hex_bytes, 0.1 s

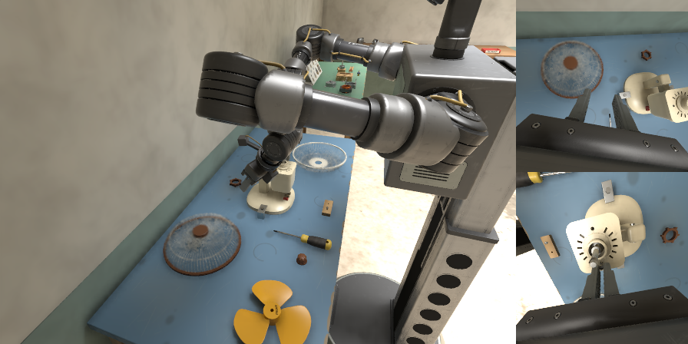R 89 542 931, 0 100 0, -94 0 34, 8. L -43 494 694, -43 84 35, 63 0 77, 40. Base. Camera 728, -2 55 84, 100 3 0

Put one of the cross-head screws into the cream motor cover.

800800800800800800FFF800800800800800800A3A800800800
